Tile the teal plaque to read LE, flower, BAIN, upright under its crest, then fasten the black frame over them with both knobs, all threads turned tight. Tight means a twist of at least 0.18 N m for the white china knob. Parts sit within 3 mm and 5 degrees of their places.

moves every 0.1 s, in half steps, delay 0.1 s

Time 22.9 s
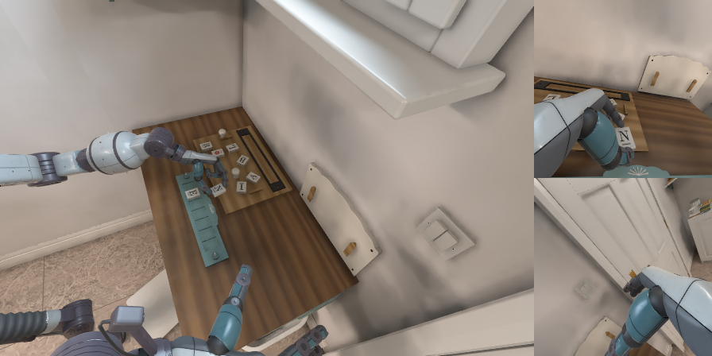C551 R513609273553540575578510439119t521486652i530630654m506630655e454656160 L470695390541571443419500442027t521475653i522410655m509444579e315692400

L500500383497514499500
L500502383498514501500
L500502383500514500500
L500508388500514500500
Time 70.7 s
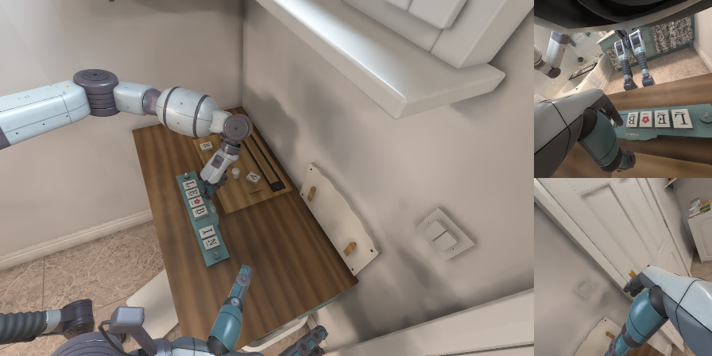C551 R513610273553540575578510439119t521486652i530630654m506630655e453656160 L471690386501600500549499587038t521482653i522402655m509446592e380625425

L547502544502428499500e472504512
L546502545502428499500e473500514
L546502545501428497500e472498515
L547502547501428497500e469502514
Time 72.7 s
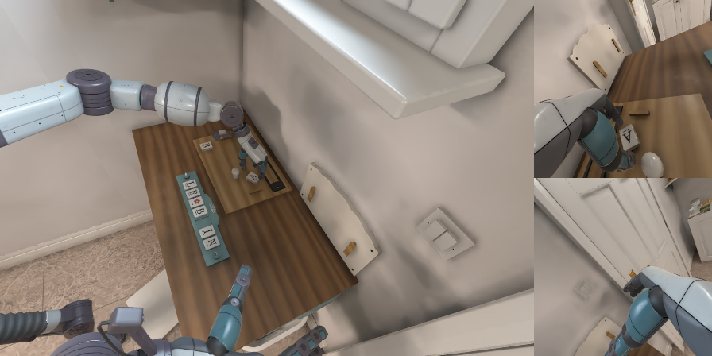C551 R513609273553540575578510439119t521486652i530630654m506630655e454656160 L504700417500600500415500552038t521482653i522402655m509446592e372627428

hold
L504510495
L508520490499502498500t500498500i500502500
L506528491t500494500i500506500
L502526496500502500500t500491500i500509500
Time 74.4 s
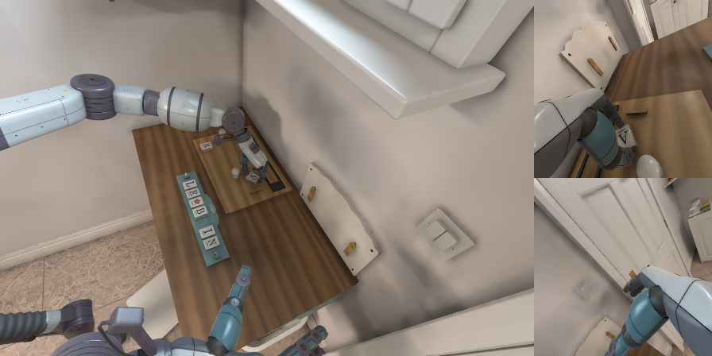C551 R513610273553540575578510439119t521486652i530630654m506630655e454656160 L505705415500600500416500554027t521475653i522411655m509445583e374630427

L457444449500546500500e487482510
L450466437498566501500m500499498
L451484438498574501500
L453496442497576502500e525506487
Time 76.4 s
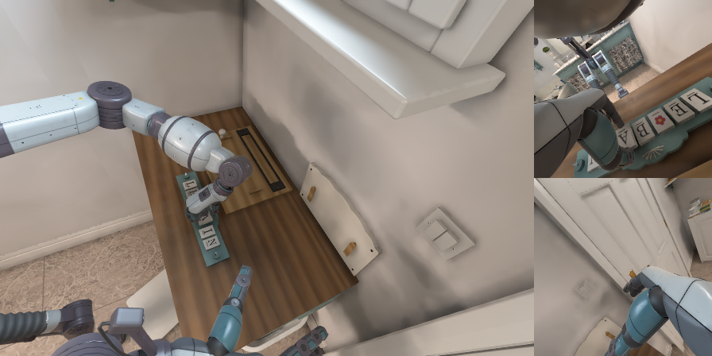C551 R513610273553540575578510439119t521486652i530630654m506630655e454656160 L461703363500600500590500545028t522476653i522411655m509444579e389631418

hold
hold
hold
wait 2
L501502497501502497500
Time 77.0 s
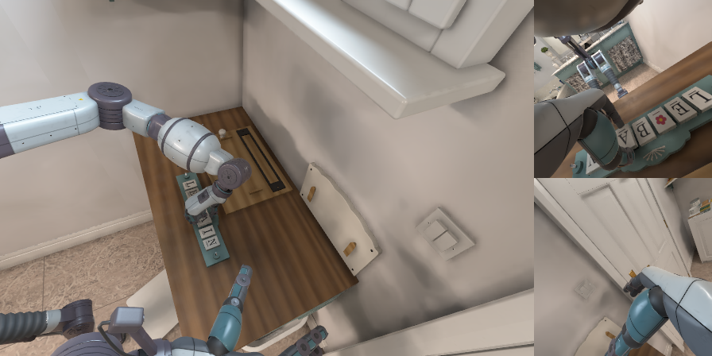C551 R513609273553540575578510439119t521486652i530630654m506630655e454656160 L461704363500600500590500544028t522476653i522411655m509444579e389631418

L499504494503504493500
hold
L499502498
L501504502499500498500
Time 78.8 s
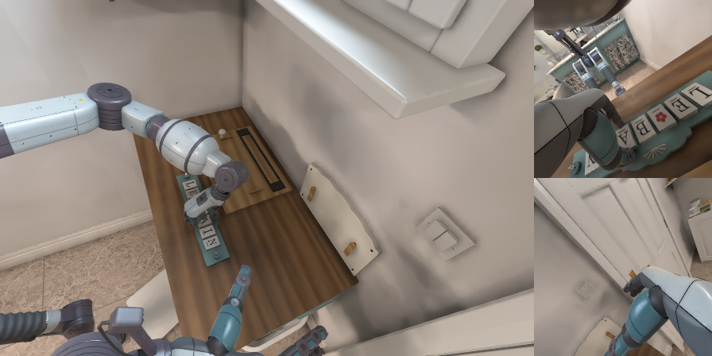C551 R513609273553540575578510439119t521486652i530630654m506630655e454656160 L461706362504600501590496543029t522477653i522411655m509444579e389632418

Li500499500
Lt500501500i500499500
Lt500503500i499496500
Lt500505500i499492500m500501504
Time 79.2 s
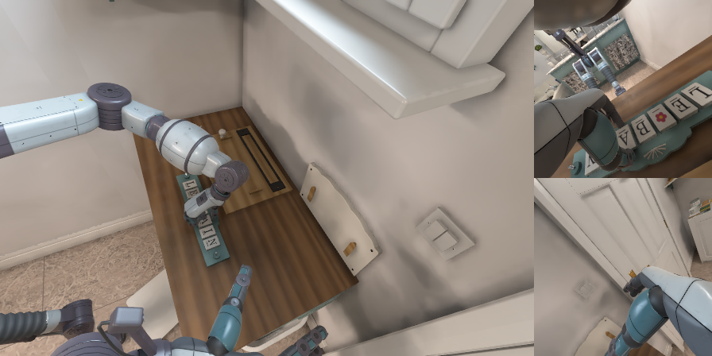C551 R513609273553540575578510439119t521486652i530630654m506630655e454656160 L461706362504600501590496543031t522478653i522410654m509444579e389632418

Lt500503500i499491500m500501508
Lt500501500i500493500m500502509
L500498500t500499500i500498500m500500507
L500480500i500501500m499500505
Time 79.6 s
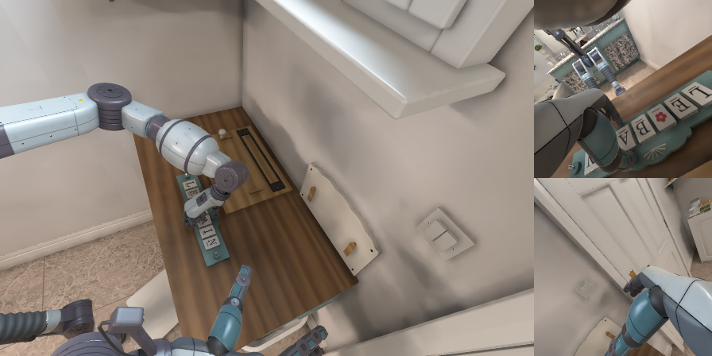C551 R513609273553540575578510439119t521486652i530630654m506630655e454656160 L461706362504600501590496543038t521482653i521401654m509446588e389632418

L500460500i500502500m499499504
L500450500503500501500i500502500
L499456498e505474504
L502474499
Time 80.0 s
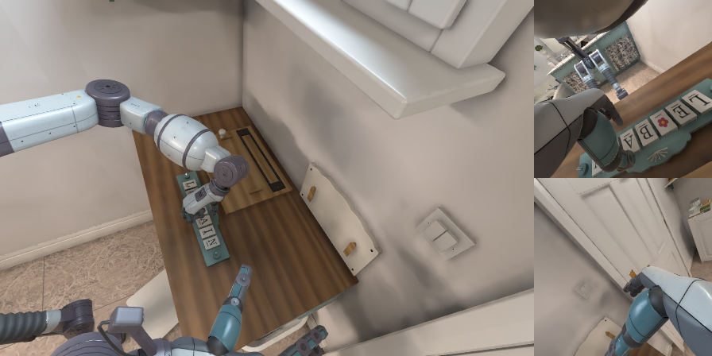C551 R513609273553540575578510439119t521486652i530630654m506630655e454656160 L461698362504600502590496543036t522481653i521403654m508446592e388630419

hold
L500502500
hold
hold
Lt500501500i500499500
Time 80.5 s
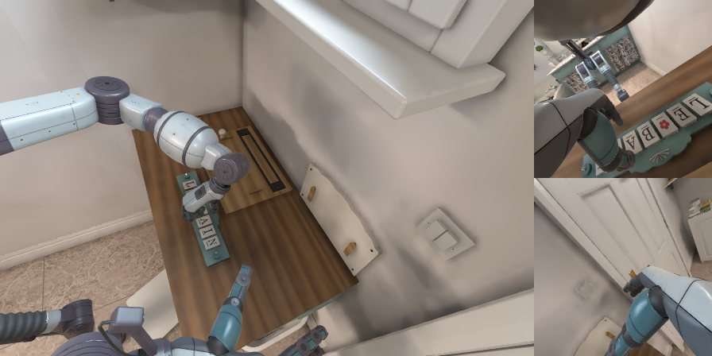C551 R513609273553540575578510439119t521486652i530630654m506630655e454656160 L461696362504600502590496543036t522481653i521403654m508445592e389627419

Lt500508501i500491501
Lt500519501i500481501
Lt500523500i500473498
Lt500523498i501481498
Lt500516497i501488497
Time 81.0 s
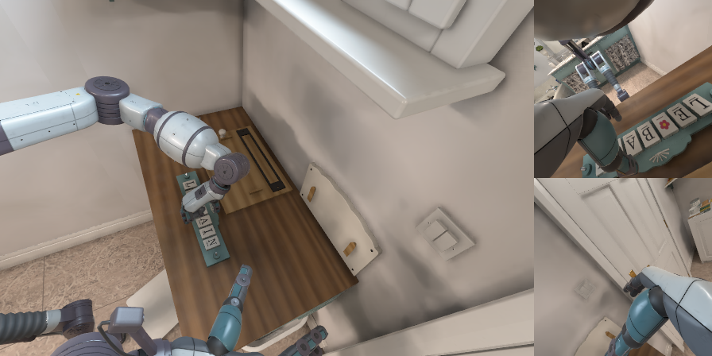C551 R513609273553540575578510439119t521486652i530630654m506630655e454656160 L461696362504600502590496543064t521498654i521383655m508445593e389627419

Lt500508498i500495499
hold
hold
hold
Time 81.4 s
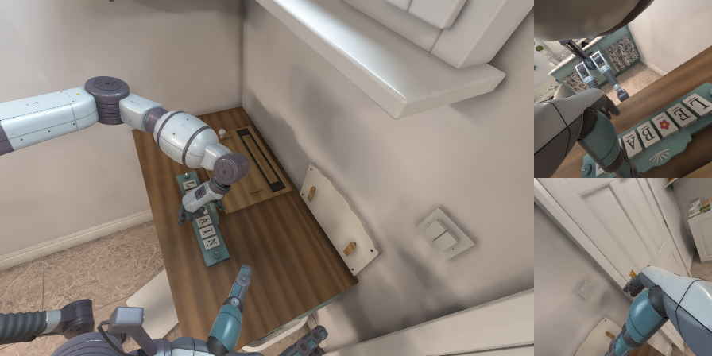C551 R513609273553540575578510439119t521486652i530630654m506630655e454656160 L461696362504600502590496543085t521513652i522370653m508445593e389627419

L508500514500484500500t500492501i500503501
L519500531500466500500t500488501i500507502
L530500550500446500500t500487501i500509502
L533498559500434500500t500489500i500510501e467500520
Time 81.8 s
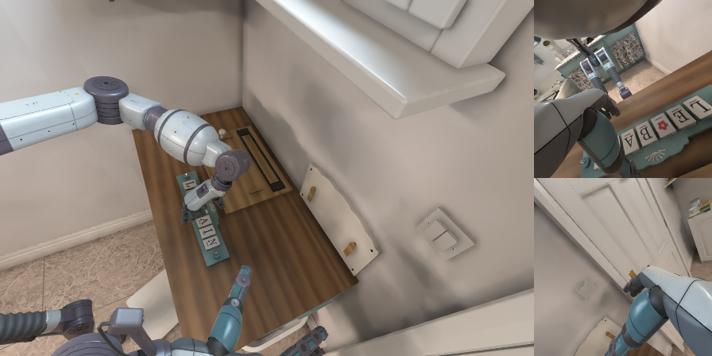C551 R513609273553540575578510439119t521486652i530630654m506630655e454656160 L463696364503600503585496552076t522506653i522374654m508445593e388628420

L537498564499428498500t500489500i500510500e462498523
L538498563499428498500t500490500i500510500e464496522
L539500565499428498500t500490496i500510500
L539498565499426498500t500494496i500510496
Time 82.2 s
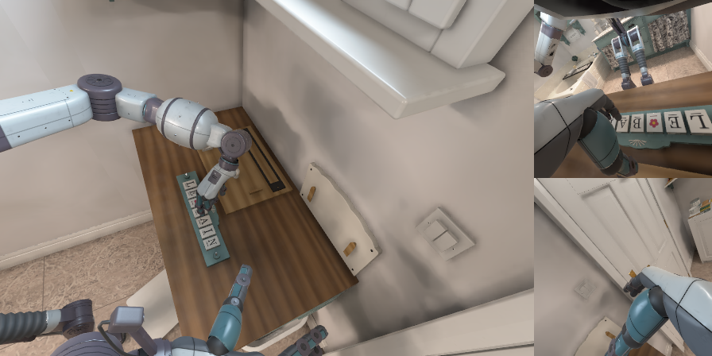C551 R513609273553540575578510439119t521486652i530630654m506630655e453656160 L470696377501600503552497585055t522492653i522388655m508445593e381628424

L539498568501426497500t500496495i501510491
L538500566501426497500t500497495i500504495e461496521
L539498565501426497500t500498496i500503493e459494520
L539498565501426497500t501498495e460492519
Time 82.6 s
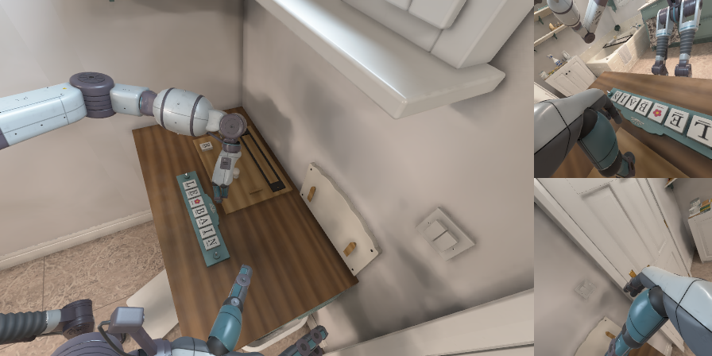C551 R513609273553540575578510439119t521486652i530630654m506630655e453656160 L477696390499600503504497600040t522484647i522400648m508445593e374628427

L539500565501426497500t500497498i500502500e462494518
L539498565501426497500t501493497i501505500m501500497e464492517
L538498566501426497500t500500499i500500499m501500500e465492516
L538496566501428497500t500502499m500500501e471488513
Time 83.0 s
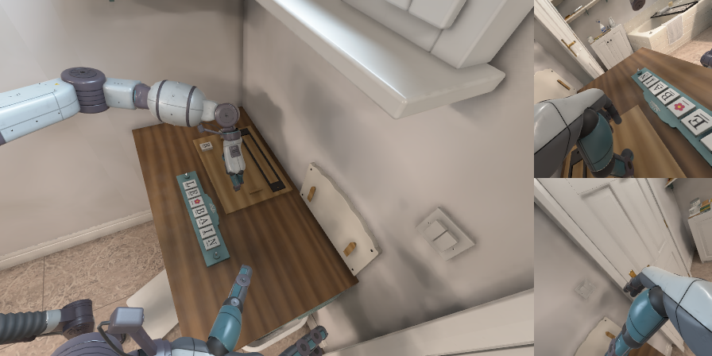C551 R513610273553540575578510439119t521486652i530630654m506630655e454656160 L485696403497600502454497589035t522479643i522404646m508445592e367627431

L538498566502428496500e472486512
L539498565502426496500e478482511
L539500565502426496500e485478509
L539500565502426496500
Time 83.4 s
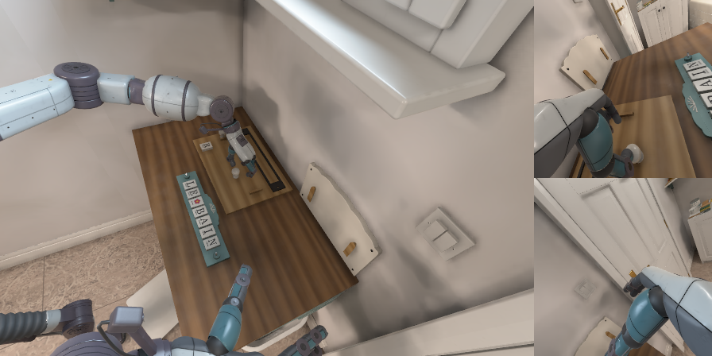C551 R513609273553540575578510439119t521486652i530630654m506630655e453656160 L493695416497600501417497555037t523481642i522402644m508445593e363624433

L539498565502426496500
L539498565503426498500
L541498564503426498500
L541502564503428498500
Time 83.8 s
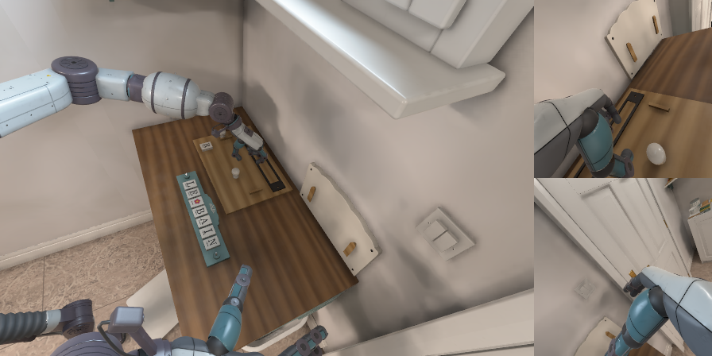C551 R513609273553540575578510439119t521486652i530630654m506630655e453656160 L500695429497600499400497507037t523481642i522402644m508445593e364620433

L539516565505434497500e538496486
L537528562505444497500e542502481
L530544550503464498500
L521548534502482499500
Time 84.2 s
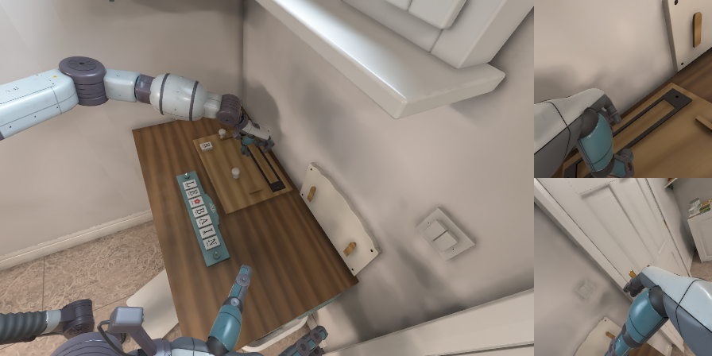C551 R513610273553540575578510439119t521486652i530630654m506630655e454656160 L508698442498600498407498463037t523481642i522402644m508445593e371620430

L510536517503494501500
L504514507
hold
L499500498502500499500
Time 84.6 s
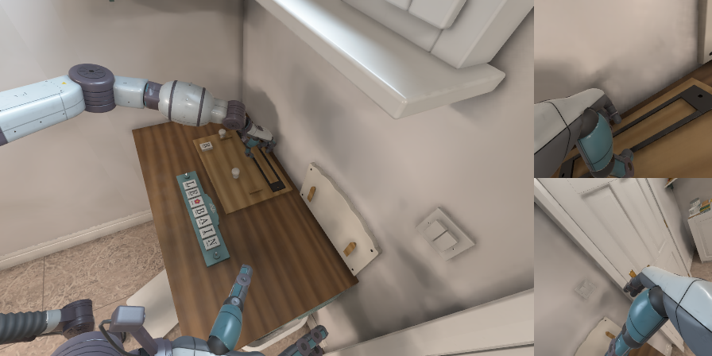C551 R513610273553540575578510439119t521486652i530630654m506630655e454656160 L511705447498600499411498455037t523481642i522402644m508445593e376623428

hold
hold
hold
hold
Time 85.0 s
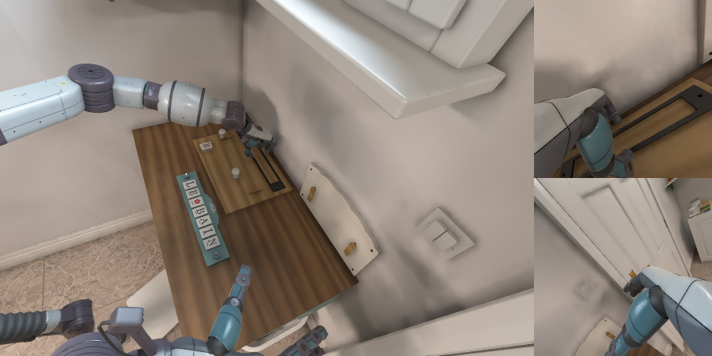C551 R513610273553540575578510439119t521486652i530630654m506630655e453656160 L511705447499600499411498455037t523481642i522402644m508445593e376623428

hold
L502512496500502500500
L504526495500504500500
L502534496500504500500
L502528499
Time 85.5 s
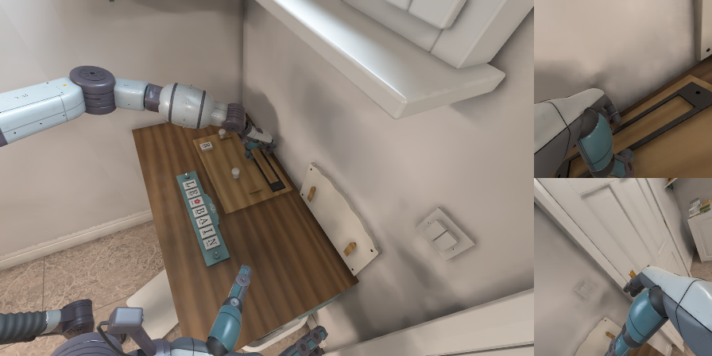C551 R513609273553540575578510439119t521486652i530630654m506630655e453656160 L511708446498600499410498457037t523481642i522402644m508445593e376624427

L500516500
hold
hold
hold
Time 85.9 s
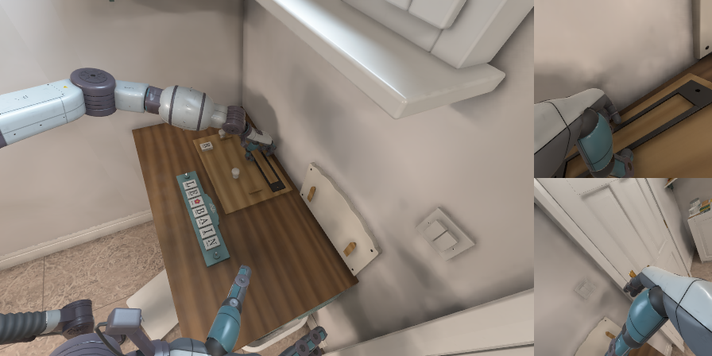C551 R513609273553540575578510439119t521486652i530630654m506630655e453656160 L512709446500600500410500457037t522481642i523403643m508445593e376626427

hold
Lt501498497i501501497
L498512501t502495492i502504492
Lt502495492i502505493
Lt500501501i500501500
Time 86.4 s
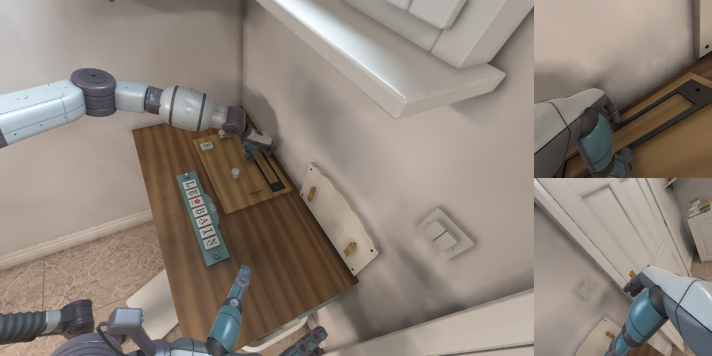C551 R513609273553540575578510439119t521486652i530630654m506630655e453656160 L511710446499600500410499457033t523479638i524405639m508445593e376626427

Lt499498503i500504502m500500499
Lm500500497
Lt500496498i500504498
Lm500500497
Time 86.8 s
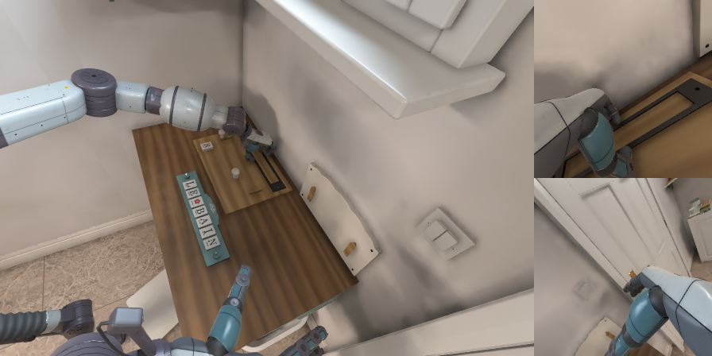C551 R513609273553540575578510439119t521486652i530630654m506630655e453656160 L511710446499600500410499457032t523478638i524406638m508445592e377626426

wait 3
L500500500
L500498500
L500496500
L501492502
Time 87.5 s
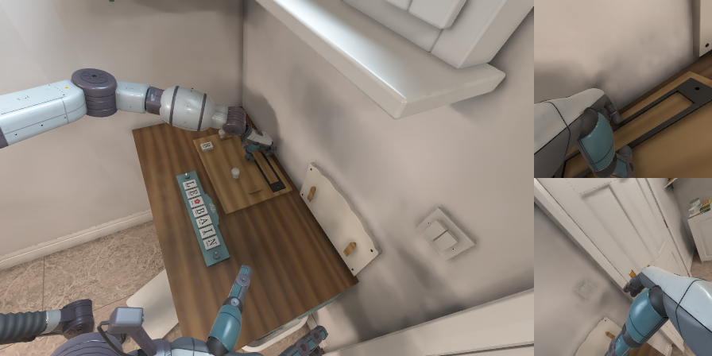C551 R513609273553540575578510439119t521486652i530630654m506630655e453656160 L511710446499600499410499457032t524478637i524407637m508445589e377626426

L501488502
L500482500t500495499i501505499m500500498
L499478498e496484505
L500474500t501493499i501506499e499482505
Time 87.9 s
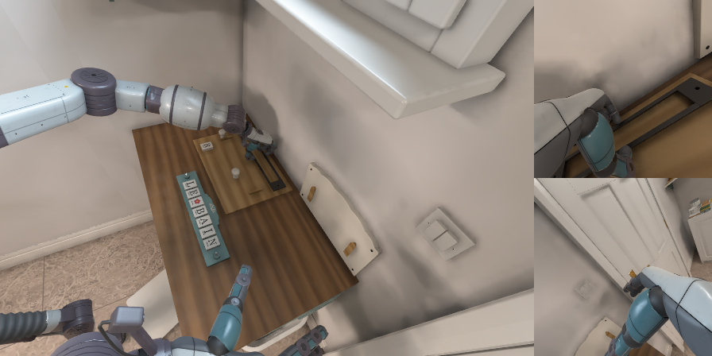C551 R513609273553540575578510439119t521486652i530630654m506630655e454656160 L511708446499600499410499457032t524478637i524407637m508445588e376625427

L500470500i501507498m500500499e496482505
L500468500t501492498m500500498
L500468500i501508498
L500476500t500491498i501509498
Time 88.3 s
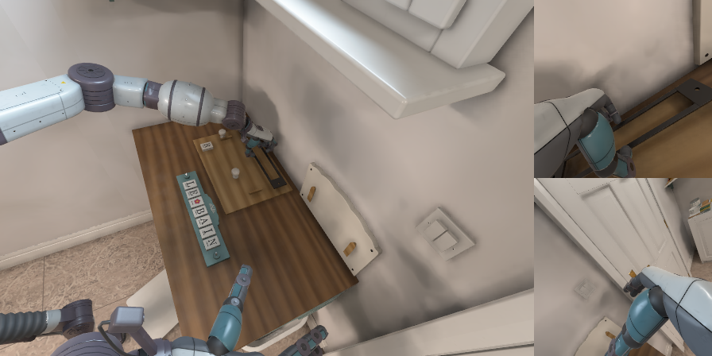C551 R513609273553540575578510439119t521486652i530630654m506630655e453656160 L511703446499600500410499457031t524478637i524407637m508445586e376622428

L500486500
Lt500489497i501510497m500500499
hold
L500498500t500488497i501511496m500500498
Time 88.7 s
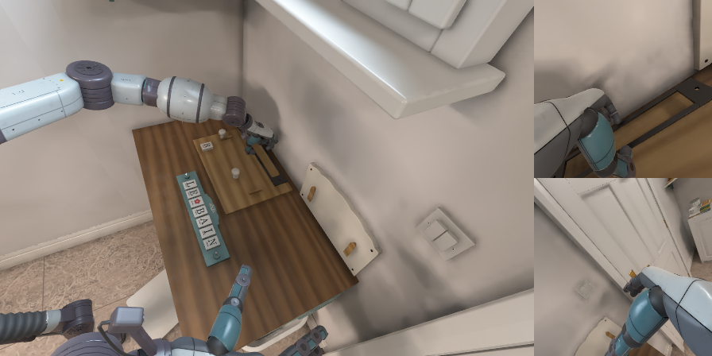C551 R513609273553540575578510439119t521486652i530630654m506630655e453656160 L511700446499600499410499457031t524478637i524407637m508445585e375621428

hold
Lt500487497i502512496m500500498
hold
Lt500486497i502513496m500500498
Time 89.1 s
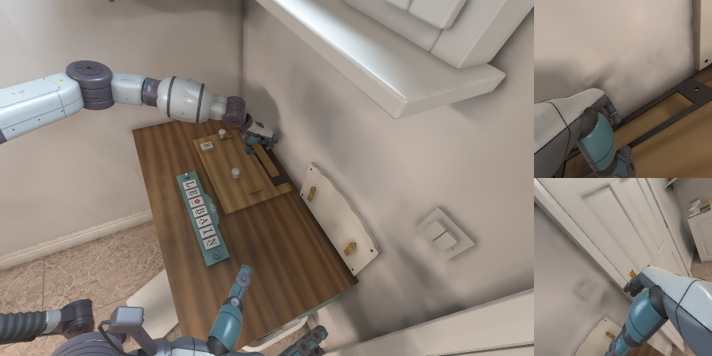C551 R513609273553540575578510439119t521486652i530630654m506630655e453656160 L511700446499600499410499457031t524478637i524407637m508445583e375621428

Lt501485496i502514495
L494486494
L488464484t501484495i502515495m500499499
L473452463
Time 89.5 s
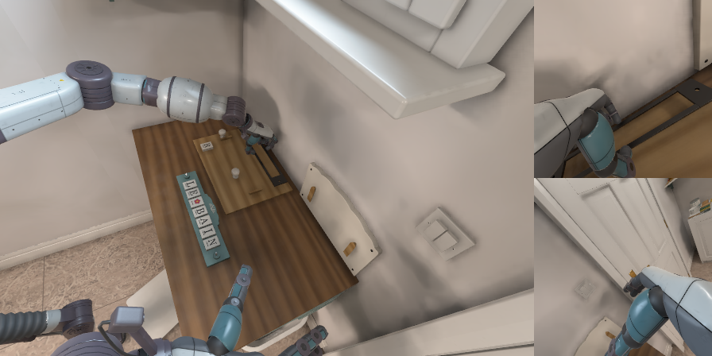C551 R513610273553540575578510439119t521486652i530630654m506630655e453656160 L511699446498600499410498457031t524478637i524407637m508445581e375621429

L455462436t501482495i503516495m500499499e452476524
L438482416e443482525
L432492406500500500500e442488523
L429498402e444496520
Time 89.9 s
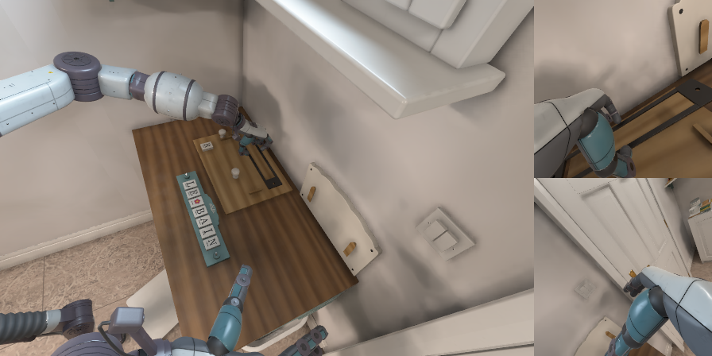C551 R513610273553540575578510439119t521486652i530630654m506630655e453656160 L503692435499600500410499457032t524478637i525407637m508444580e366616433

L428502401e451500516
L428500401e456500512
L427500399e460502510
L427500399e467502508
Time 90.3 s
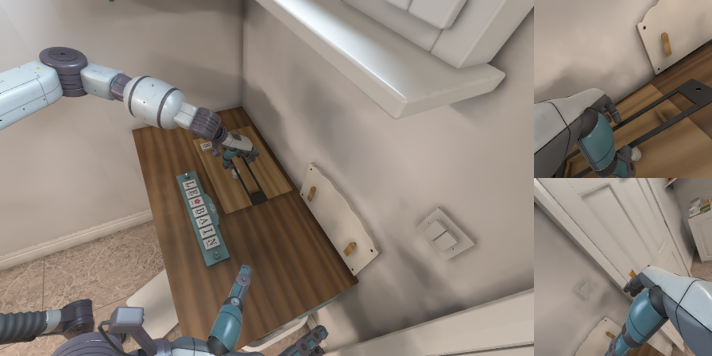C551 R513609273553540575578510439119t521486652i530630654m506630655e453656160 L489692415500600501410500457032t524477637i525407637m508444580e355616436

L427500399e475500506
L427500399e477504505
L426502400500500500500e482508501
L429502402e489506502
